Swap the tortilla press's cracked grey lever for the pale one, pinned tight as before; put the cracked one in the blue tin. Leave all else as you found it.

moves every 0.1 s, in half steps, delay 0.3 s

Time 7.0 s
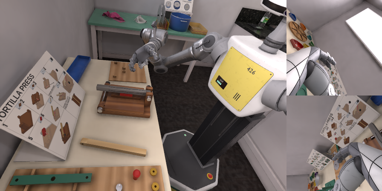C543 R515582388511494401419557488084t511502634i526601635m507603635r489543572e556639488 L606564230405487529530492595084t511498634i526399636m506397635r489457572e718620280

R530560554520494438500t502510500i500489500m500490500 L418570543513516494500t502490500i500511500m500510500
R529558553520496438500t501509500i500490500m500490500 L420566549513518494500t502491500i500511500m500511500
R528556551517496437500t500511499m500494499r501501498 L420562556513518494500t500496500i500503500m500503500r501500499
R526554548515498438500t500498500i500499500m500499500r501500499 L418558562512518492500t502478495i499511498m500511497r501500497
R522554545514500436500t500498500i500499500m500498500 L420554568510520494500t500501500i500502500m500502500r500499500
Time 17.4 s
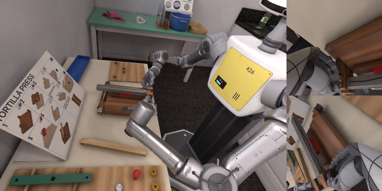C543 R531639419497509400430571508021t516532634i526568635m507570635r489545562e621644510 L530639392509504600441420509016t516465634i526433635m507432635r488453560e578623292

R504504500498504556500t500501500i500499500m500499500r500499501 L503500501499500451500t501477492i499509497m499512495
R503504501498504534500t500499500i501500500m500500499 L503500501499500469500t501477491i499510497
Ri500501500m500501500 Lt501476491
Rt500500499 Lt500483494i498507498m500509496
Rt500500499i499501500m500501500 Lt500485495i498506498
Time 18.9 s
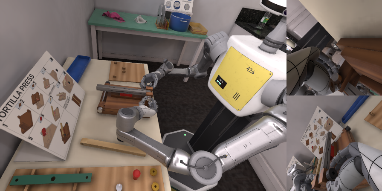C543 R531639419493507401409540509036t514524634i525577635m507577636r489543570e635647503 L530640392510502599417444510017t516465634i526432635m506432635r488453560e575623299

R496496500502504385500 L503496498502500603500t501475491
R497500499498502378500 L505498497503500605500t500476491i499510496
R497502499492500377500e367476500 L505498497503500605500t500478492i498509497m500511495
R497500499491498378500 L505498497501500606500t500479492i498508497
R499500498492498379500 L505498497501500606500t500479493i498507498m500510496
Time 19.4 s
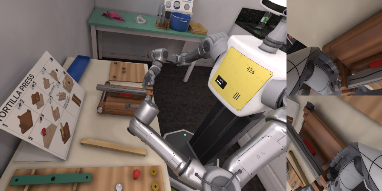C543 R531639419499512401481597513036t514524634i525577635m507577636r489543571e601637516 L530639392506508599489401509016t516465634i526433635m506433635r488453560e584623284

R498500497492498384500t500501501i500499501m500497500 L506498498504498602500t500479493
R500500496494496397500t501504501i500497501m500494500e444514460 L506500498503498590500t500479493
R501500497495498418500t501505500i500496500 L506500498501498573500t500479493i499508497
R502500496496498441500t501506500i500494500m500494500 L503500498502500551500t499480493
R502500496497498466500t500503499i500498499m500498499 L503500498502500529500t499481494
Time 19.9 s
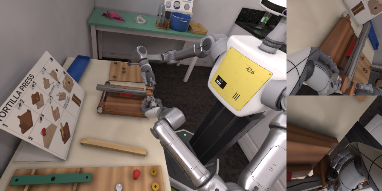C543 R530640420507504400575565508033t514525635i525576636m507574636r489543571e579636510 L530639392498509600572431508016t516465634i525432635m507432635r488453560e601631275

R501498497499500498500t501509498i500496499m500496498r500500498 L502500499503498501500t499480493
R502496499499500529500t502519494i499492497m500491496r500500497 L502498499501498476500t499484495i499506498m500508496
R503496501499500555500t502525491i499488496m500487494r500500497 L500498500499500451500t499486496i499504499m500507497
R503496501502500577500t501520493i499490497m500488495r500500497 L499498498498500430500t499484495i499505498m500508496
R504496500502500600500t501522493i499490497m499487495r500500497 L499498498498500411500t499480494i498507498m500510496
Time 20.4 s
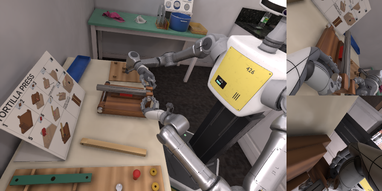C543 R530640419508501400586550508023t515532634i525570635m507571635r489543570e577637508 L531639392496508600583445508017t516465634i526433635m507432635r488453560e605634275

R504494500502500615500t502522492r500500497e569504527 L499500498496500398500t500477492i498509497m499511495
R506494501504500621500t502523492r500500497 L497500499496502393500t500476491m499512495
R507496500502502622500t502523492r500501497 L497500499498502392500t500477491
R507498500502502622500t501523492r500501497 L499500498497502391500t500477491m500511495
R507498500502502622500t501523492e648548465 L499502498497502391500t500477491
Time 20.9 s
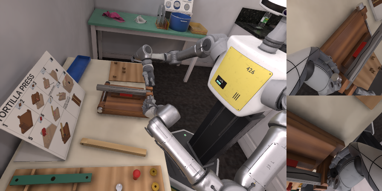C543 R530639419505507400526596508021t516532633i526568634m506571635r489543565e586635513 L530639392502509600528404508016t516465634i525433635m506433635r488453560e593626278

R507500500502502622500t501523492r500501498 L499502498498502392500t500476491i498509497m500512495
R506502501503502619500t501523492m501489496 L500502500498500397500t500475491i498510497
R507502500503502605500t501523492m500488495r500501499e624540416 L500502500497500410500t500475491
R506502501502504584500t501515496i499495499m500492497 L502502499498502426500t500476491
R504504502500504559500t500504499i500499500m500498499 L502502499499502446500t500477492
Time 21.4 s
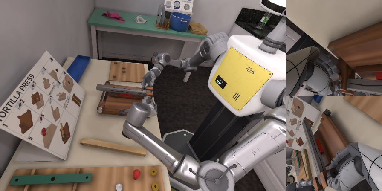C543 R531639419497508400426567508021t516532633i526568634m506571635r489545561e620645509 L530639392509504599436423509016t516465634i525433635m507432635r488453560e578621291

R503504501498504534500t500499500i500501500m499500500r500499501 L502500499499500469500t499478492i499510497
R503502501498502504500 L503500501499500498500t499478492i499509497m500512495
R502500499500502474500t500499500m500501500 L502498499501500523500t499479493m500511495
R502498499502500447500i500501500e448466578 L502498499501500547500t498485496i499505499m500508497
R500494500501502428500t500498500i500503500m500504500 L502498499501500565500t499483494i498506498m499509496
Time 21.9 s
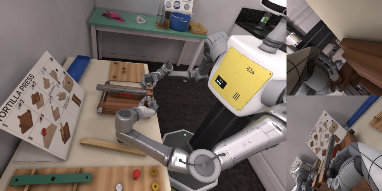C543 R531639419491506401402517510024t515530634i526570635m506572636r489545561e641652492 L530640392511500599408463510016t516465634i526433635m507432635r488453560e574623303

R498494501503504408500t499495500i500507500m500505500r500499503 L503496498502500582500t499480494i498507498m499510496
R497494499504506395500i499506500r500499506 L503496498502500592500t499481494e530500443
R496496500503504386500i499503501m501502500r500499506 L503496498502500600500t499480493i499508497
R496498500497502381500r500500506 L505498497503500605500t499480493
R498504501495502377500 L505498497501500606500t499480494
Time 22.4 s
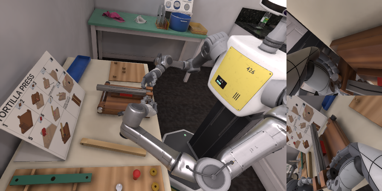C543 R531639419494511401430570512033t515526634i526575635m506576636r489544563e626645508 L530639392510504599440420509016t516465634i525432635m506432635r488453560e576621294

R499500498492500379500e381480488 L505498497501500606500t499479493i499507498
R499500498491498378500r500500501 L505498497502500608500t499479493
R499502498492496379500t500501500i500498500m500498500 L505500497503498605500t499479493
R499502498493496393500t501504501i500495500m500495500 L506500498503498593500t499480493
R501500497495498411500i500494500m500495500 L506500498503498579500t499481493
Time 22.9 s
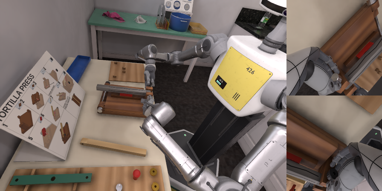C543 R530639420503509400529595509036t514524634i525577636m507577636r489544571e591636514 L530639392503510599531405508016t516465634i526433634m506433635r488453560e589624279

R501498497496498434500t501504500i500494500m500494500e469494489 L503500498503498557500t499481493
R501498497498498456500i500499500m500498500 L503500498503500538500t498481494
R502498499498500478500t501507498i500497499m500497498 L503500498501500521500t499480494
Rt501516496i499492498m500492497r500500497 Lt498482494i498506498
Rt502525492i498488496m499487495 Lt498486496i499504499m501507497
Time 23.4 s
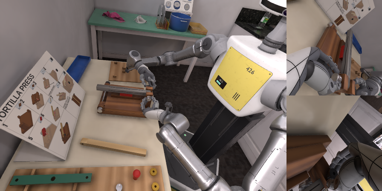C543 R530640420509500400590542508026t515529634i525570636m507572636r489543571e576635508 L531639392496508600587451507016t516465634i526433635m506432635r488453560e605634275

Rt502525492i498488496m499487495r500500497 Lt498487496
Rt502525492i498487496m499486495r500500497 L502498499t497488496
R502498499500500512500t502524491r500500497 L502498499500500488500t497488496
R502498499501500528500t502523492i499489496r500500497 L502498499498500475500t497488496
R503496498501500549500t501521493i499490497m500488495r500501497 L500498500498500456500t498487496
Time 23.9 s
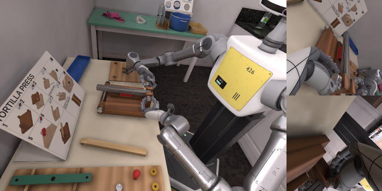C543 R530640420508499400592539507021t516533634i525568635m506571635r489543568e576636508 L531639392496508600588453507017t516465634i526432635m507432636r488453560e606635275

R504496500502500570500t501518494i499491497r500501497 L500498500499500439500t498486496
R504494500503500593500t501517495i498493498m500490496r500501497 L500498500498500418500t498482494i498506498m499509496
R504494500504500611500t500515495 L498498501497500402500t499479493i498508498m499510496
R504496500503500619500t500515496r500501498 L497498499496500393500t499477492i498509497m499511495
R507496500502500622500t500515496i499494498m500491497 L497500499497500391500t499476491m499512495
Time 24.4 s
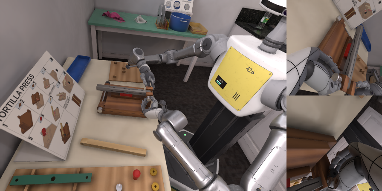C543 R530640420507504400560580507020t516532634i526568635m506571635r489545562e581633513 L530639392499509600559419508017t516466634i526432635m507432635r488453560e597629276

R507496500502502622500t501517495i499493498m500491497r499502499e624536494 L497500499498502392500t499476491e439482558
R509498499504502621500t501518495 L500502500498502392500t499476491m500511495
R509498499504502621500t500518495 L500502500498502392500t499476491
R509500499503502619500t500517495 L500502500496502393500t499476491
R509502499500502607500t500516495i499494498e633548418 L500502500498500404500t499477492
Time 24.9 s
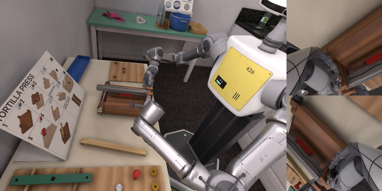C543 R530639420500509400457590508021t515532634i526567635m506570635r489547560e609639515 L530639392507506600466406509016t516465634i525433635m506433635r488453560e581622287

R507504500500502590500t500512497i499495499m500493498e603546408 L500502500499500420500t499477492
R504504500500504567500t500504499i500498499m500497499 L503502501498500442500t499478492
R502504499499504543500t500499500i499500500m500499500 L503502501500500462500t499478492
R502504499498502511500i500501500m500501500 L503500501501500490500t499478492
R502502499497502481500 L502498499501500516500t499478492
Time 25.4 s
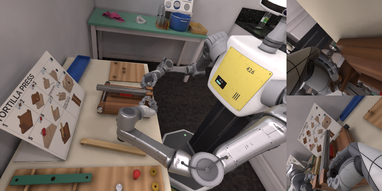C543 R531639420493507401404528509021t515532634i526568635m506571636r488547560e635648501 L530639392511500599412454510016t516465634i525432635m507432635r488453560e575623299

R503498498499500453500t500500499i500501500m500501500 L502498499500500540500t498484495i499506498m500508497
R501496497500500436500t500498500i500502500m500503500 L503498501501500557500t498484495
R499496498502502418500t499494500i500507500m500506500r500499503e402460577 L502498499501500573500t498481494i499507498m499510496
R497496499505506400500t499494500i499507499m500504499r500499505 L503496498502500589500t499478492i499509497m499511495
R497494499504506388500t499497500i500505500r500499506 L503496498501500599500t499478492
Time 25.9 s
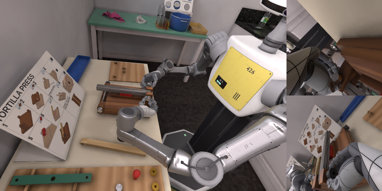C543 R531639420493508401410543510027t515529634i526571635m506573636r488547560e633645506 L530640392510502599420441510017t516466634i526432635m507432635r488453560e575622298

R496496500501504383500i500501500r500499506 L503498498502500603500t499478492
R498502501496500379500r501499505 L505498497503500605500t499477491m500511495
R497502499491500378500r501498504 L505498497501500606500t499476491m500512495
R497500499491498378500e393490478 L505498497501500606500t499475491i498509497e564534459
R499500498491496378500 L505498497502500608500t499475491
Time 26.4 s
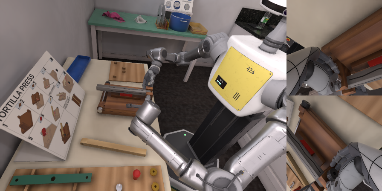C543 R530639420498513401477596513037t514524634i526577635m506577635r489545568e605637517 L530639392507508599485402509016t516465634i526433634m506433635r488453560e582621286

R501500497493496388500t500503500i500497500m500497500r500500501 L505500497504498599500t499475491
R501502497495498403500t501504500i500496500m500495500 L505500497503498586500t499476491
R501500497497498424500t501504500i500496500 L505500497501498565500t499476491
R501500497496498446500t501503500i500496500m500495500 L504500500501498547500t499477491
Rt500503500i500496500m500496500 L503500501501500521500t499477491
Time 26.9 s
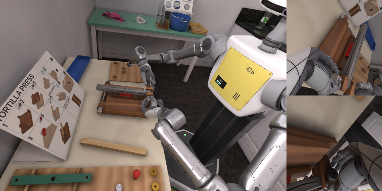C543 R530640420508503400578562508032t515526634i526575635m506574635r489544571e578634511 L530639392498509600575435508016t516465634i526433634m506433635r488453560e602632275

R503498498498500508500t500503500i500496500m501500500 L502498499500500493500t499477491
R502496499500500538500t501503500 L502498499500500467500t498480493i498507498m500510496
R502496499502500563500t500508498i499497499m500494498r500500499e520494516 L500498500501498445500t498482494i498506498m500509496
R502494499503500586500t501517495i498492497m499488496r500500497 L499498498499500425500t498482494
R504494500501500606500t502525491i498488496m499485494 L497498499497500407500t498479493i499508498m500510496
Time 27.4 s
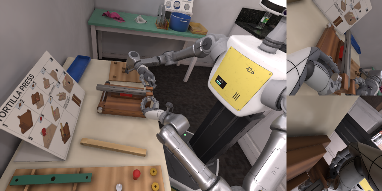C543 R530640420508500400587548508025t515530634i526570635m507572636r489544571e576636508 L531639392496509600584446508016t516465634i526433634m506433635r488453560e605634275

R506494501502500618500t502524492r500500497 L497500499495502396500t499476491i499509497m500512495
R506496501504502621500t502524492m500485495r500500497 L497500499497502391500t499474490i498510497
R506496501504502621500t502524492r500500497e617532501 L497500499497502391500t499475491i498509497
R507496500501502620500t502524492r500500497 L499500498498500392500t499475491
R507498500501502620500t502523492i499490497m499487494r500501497 L499502498496500393500t499476491i498508497
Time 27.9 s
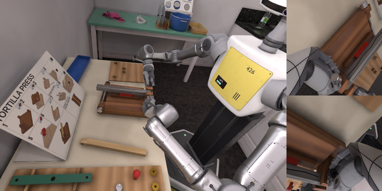C543 R530639420504508400508599508021t516532634i525568635m507570635r489544567e593635516 L530639392504509600512401508016t516466634i526433634m507433635r488453560e588624280

R509498499502502622500t501521493i499492498m499488495r500501497 L500502500498502392500t499477491m499511495
R507500500501502613500t501519494i499493498m500489495r500501497 L500502500498502400500t499477492
R507502500500502597500t501517495m500489496e613542413 L500502500497500414500t499477492
R506504501501504575500t500509498i499496499m500494498 L502502499499500435500t499476491i498510497m500512495
R503502501499504555500t500501500i500499500m499500500r500500502 L502502499500500452500t499476491
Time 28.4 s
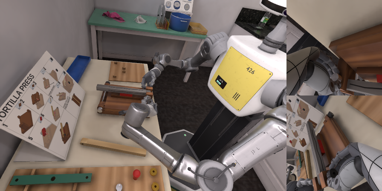C543 R531639420496509400422561508021t515532634i526568635m506570636r489545563e623644509 L530639392510503599432427509016t516465634i526433634m506433635r488453560e577621292

R503502501497502533500t500499500i500501500 L502500499501500471500t499476491
R502502499497502514500m500501500 Lt499476491
R502502499i500501500 Lt498480493i499508498m500511496
Rt500500499i500501500m500501500 L502500499500500500500t497484495i499506499m500508497
Rt499496500i500505500m500505500 Lt497485495
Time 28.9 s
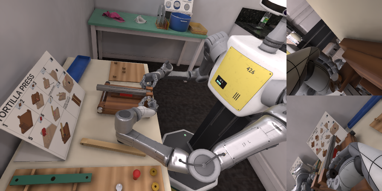C543 R531639420491506401401514509025t515529634i526570635m506571636r489545563e641653491 L530640392511499599407466510016t516465634i525433635m506432635r488453560e574624303

Rt499494500i500507500r500499504 Lt497484495i499506498m500509496
Rr500499505 Lt498482494i499507497
Rt500498500r500499506 Lt497485495i499505498m500508496
R502498499500500493500m500501499 L502498499500500507500t498482494i498507498m500510496
R502498499500500478500 L502498499500500519500t498477491i498510497m500512495
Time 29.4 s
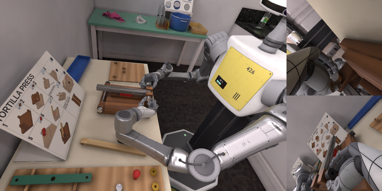C543 R531639420491505401401514510035t514525634i526576635m506576636r489544566e642653489 L530640392511499599407466510017t516465634i526432635m506432635r488453560e574624303

R503496498500500460500r500500501 L502498499501500535500t499476491m500513495
R503494498500500441500e437460588 L503498498501500554500t497483494i499507498m500509496
R501494497503502422500r500500501 L503498498502500570500t498480493i498508498m500511496
R497494499505504404500 L503496498502500584500t498477492i498510497m500512495
R496494500505504392500 L503496498501500594500t499475491m500513495
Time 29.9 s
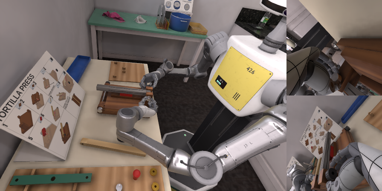C543 R531639420493507401409540510037t514524634i526577635m506577635r489544571e635647502 L530640392511501599418444510016t516465634i526433635m507432635r488453560e575622298

R496496500501504386500e344460542 L503498498502500600500t499476491e540506444
R497502499497502381500 L503498498503500605500t498476491i498509497m499512495
R497504499494500378500 L503498498501500606500t498477492m499511495
R497500499491498378500 L505498497501500606500t498478492i498508497
R499500498491498378500e402496470 L505498497502500608500t498478492
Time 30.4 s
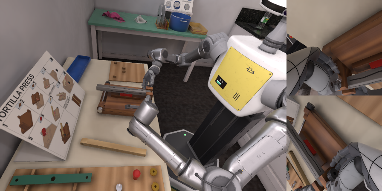C543 R530639420499512401481597512037t514524634i526577635m507577635r489544571e601637516 L530639392506508599489401509016t516466634i526433635m507433635r488453560e584622283

R501500497492496384500t500502500i500498500m500498500 L505500497504498602500t498479493i499507498m500510496
R501500497494496397500t501504500i500495500m500496500 L505500497504498588500t498478492
R501500497496498415500t501504500m500496500 L506500498503498572500t498477492i499508497
R501500497497498440500t501504500i500495500m500496500 L504500500502498551500t498478492
R502500496498498468500i500495500m500496500 L504500500501500531500t498479492
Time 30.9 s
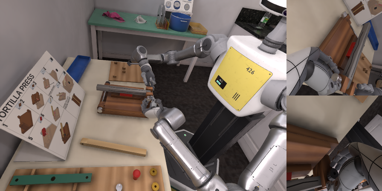C543 R530640420508503400575566508033t514526634i526575635m506576635r489544571e579636510 L530639392498509600572431508016t516465634i526433635m506433635r488453560e600631275

R501498497497500499500t500503500m500495500 L502500499501500502500t498478492m500511495
R502496499499500529500t500503500m500501500 L502498499500498474500t498478492
R503496501501500557500t500501500m500499500 L500498500499498451500t497483495i499506499m500509497
R503496501502500577500t501510497i499493498m500494497r500500498e529494519 L497498499499500432500t497483494m500509496
R503496501501502599500t502520494i498489497m500488496r500500497 L497498499498502411500t497481494i498507498m500510496
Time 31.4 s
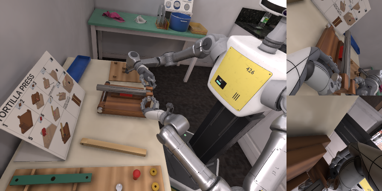C543 R530640420509500400586550508024t515530634i526570636m506572636r489544571e577636508 L531639392496508600583444508016t516465634i526433634m507432635r488453560e604634275

R504494500501502613500t502525492i498487496m500487495r500500497 L497500499496502398500t498479493
R507494503504500621500t502524492r500500497 L497500499496500393500t498477492i498507497m499510495
R507496503504500621500t502524492i498487496r500500497 L497500499497500391500t498478493m499510496
R507496503502502622500t502522492i498488496r500500497e633540486 L499500498497502391500t498478493i499507498
R507498503501502620500t501521493i498489496m500490496r500500497 L499502498498502392500t498477492
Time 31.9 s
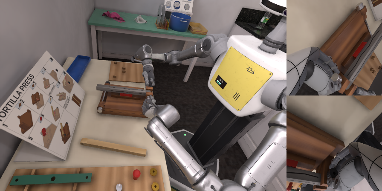C543 R530639420505506400525596508021t516532634i526568635m506570635r489544568e587636513 L530639392502509600528404508017t516466634i526433635m507433635r488453560e592626277

R508498502502502618500t501519494i498490497m500490497r500501497 L499502498497500395500t498478492m500510495
R506500501501502613500t501518495i498492498m500492498r500501497 L499502498498500400500t498479493
R506502501501502602500t501517495m500492497r500501497e624542411 L500502500498502411500t498480493m500510496
R506502501500504585500t501515496i498492498m500492497 L500502500499502425500t497481493i498507498m500510496
R503504501499504562500t501513496i498493498m500493497r499501499 L502502499499500446500t497481494
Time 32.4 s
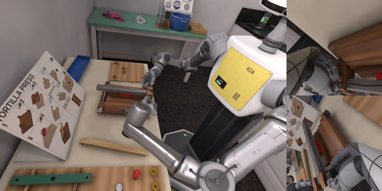C543 R531639421497509400427567508021t515531634i527567635m507570635r489544563e620645509 L530639392509504599437423509016t516465634i526433635m507433635r488453560e578621291

R503504501497504540500t501512497i498494498m500494498r499502499 L503502501499500465500t497481494
R502502499496502519500t500511497i499495498 L503500501500500481500t497481494
R503500498497502507500t500511497m500495498 Lt497481494
Rt500509498i499496499m500496498 Lt497481494
Rt500509498 L502500499t496488496i499504498m500507497
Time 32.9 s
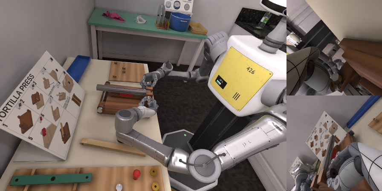C543 R531639421491506401402514510022t515531634i526568635m507570635r489546560e642653490 L530640392511499599407465510017t516465634i526433635m507432635r488453560e574623302

R502498499499500498500t501511497i499495499m499495498 Lt496488496
R500498504500500493500t501512497 Lt496487496i499504499
R501498509499498484500t501512497i499494498m500494498 Lt497482494i499507498m500509496
R501498516499498472500t501512497 Lt498477491i498510497m500512495
R502498518500500462500t501512497 Lt498475491m500513495
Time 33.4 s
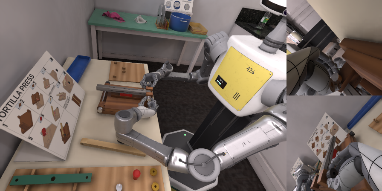C543 R531639421491505401402516510022t515531634i526568635m506570635r488547560e643653489 L530640392511499599407466510017t516466634i526432635m507432635r488453560e574623303

R501498521501500445500t501513497e454454588 Lt498476491i498510497
R501496521499500432500t501516496i499492498m500492497 L502500499499500503500t498476491
R499496517499500417500t501518495m500491497 L502500499500500512500t498476491
R498496515498498408500t501518494i498491497 L502498496501500523500t498477492m499512495
R498498515499498401500t501517495 L502498492500500538500t498478492
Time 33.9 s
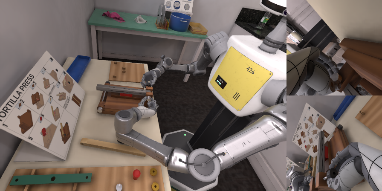C543 R531639426494507400416554509021t515531634i526568635m507570635r488547560e633643508 L530640392511499599407465510016t516465634i525432635m507432635r488453560e574623303

R498496515499500401500t501515496i498492498m499492497 L502498485500500545500t498478492i499509497
R493486512492504406500t501514496 L502498480501500549500t498479492m500511495
R487472506481510415500t501514496i499493498 L502498477501500554500t498479492
R478456500470522427500t501514496m500493497 L503498479501500554500t497480493i498508498e522498457
R473442496460534438500t500513497 L503498479501500554500t497480493e525502461
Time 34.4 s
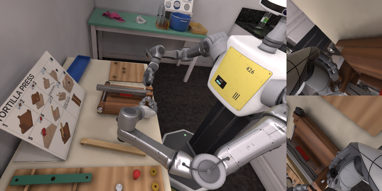C543 R530639431499507400486599507021t515531634i526568636m506570635r488547560e606628524 L530640390510502599423437510016t516465634i526433635m507432635r488453560e576621295

R467428493449546447500t500513497m500494498 L503498479501500554500t498479493
R461422491443554451500t500513496 L502496477499500555500t498480493
R459424495438556452500t501514496 L503496479501500554500t497481493
R458428498437554450500t500513496 L503498479501500554500t497481494m500510496
R459436503436552448500t500513496 L504498481501500554500t497482494i499507498
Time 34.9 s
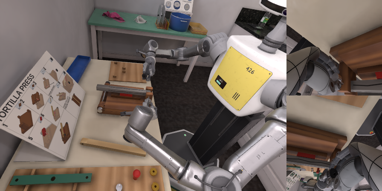C543 R522624430469482407535589471021t515531634i526568635m506570635r488547560e602630522 L530639386508506599457410509016t516465634i526433635m507432635r488453560e581621286

R458442505436548444500t500514496 L504496481501500554500t497481494
R458452508436544441500t500514496m500493498 L503496482501500554500t497481494m499510496
R457462506437540438500t500515496 L503498482500500552500t497482494
R457474506439538434500t500515496m500493497 L505498482500500552500t497483494
R456484505443536432500t500515496 L505498482502500551500t497483495
